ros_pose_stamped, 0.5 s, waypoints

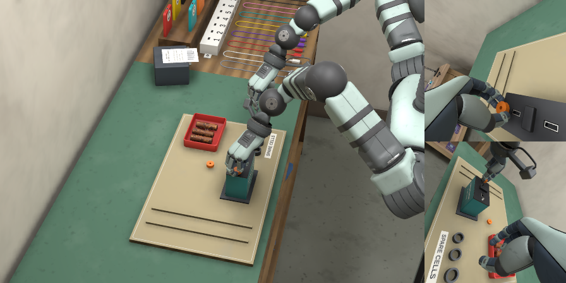R 464 -197 998, -1 0 -100, 58 81 0, 13, tips 12 22 104, 13 57 106, 6 37 62, -8 34 55. L 479 42 967, 0 -1 -100, -57 -82 1, 15, tips 13 -26 104, 20 -54 105, 6 -54 105, -8 -34 53. Base. Camera 265 1357 2236, 16 -73 -66, -97 -23 2
right_pose: {position: {x: 0.4636, y: -0.1968, z: 0.9980}, orientation: {x: -0.306, y: -0.952, z: 0.000, w: 0.004}}
right_gripper: {position: 0.0127}
right_thumb: {thumb_x: 0.0125, thumb_y: 0.0215, thumb_z: 0.1042}
right_index: {index_x: 0.0129, index_y: 0.0569, index_z: 0.1055}
right_middle: {middle_x: 0.0056, middle_y: 0.0368, middle_z: 0.0621}
right_ring: {ring_x: -0.0082, ring_y: 0.0338, ring_z: 0.0550}
left_pose: {position: {x: 0.4789, y: 0.0421, z: 0.9667}, orientation: {x: 0.955, y: -0.296, z: 0.001, w: 0.003}}
left_gripper: {position: 0.0153}
left_thumb: {thumb_x: 0.0131, thumb_y: -0.0261, thumb_z: 0.1041}
left_index: {index_x: 0.0203, index_y: -0.0538, index_z: 0.1052}
left_middle: {middle_x: 0.0055, middle_y: -0.0542, middle_z: 0.1046}
left_ring: {ring_x: -0.0083, ring_y: -0.0342, ring_z: 0.0533}
base: {forward: 0.0000, left: 0.0000, turn_left: 0.000}

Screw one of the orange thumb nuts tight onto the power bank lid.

right_pose: {position: {x: 0.4638, y: -0.1959, z: 0.9980}, orientation: {x: -0.306, y: -0.952, z: 0.000, w: 0.004}}
right_gripper: {position: 0.0121}
right_thumb: {thumb_x: 0.0126, thumb_y: 0.0227, thumb_z: 0.1043}
right_index: {index_x: 0.0129, index_y: 0.0568, index_z: 0.1055}
right_middle: {middle_x: 0.0055, middle_y: 0.0361, middle_z: 0.0617}
right_ring: {ring_x: -0.0082, ring_y: 0.0338, ring_z: 0.0551}
left_pose: {position: {x: 0.4792, y: 0.0436, z: 0.9657}, orientation: {x: 0.776, y: -0.631, z: 0.002, w: 0.004}}
left_gripper: {position: 0.0006}
left_thumb: {thumb_x: 0.0137, thumb_y: -0.0375, thumb_z: 0.1010}
left_index: {index_x: 0.0191, index_y: -0.0468, index_z: 0.1031}
left_middle: {middle_x: 0.0054, middle_y: -0.0502, middle_z: 0.1034}
left_ring: {ring_x: -0.0083, ring_y: -0.0342, ring_z: 0.0508}
base: {forward: 0.0004, left: -0.0001, turn_left: 0.001}
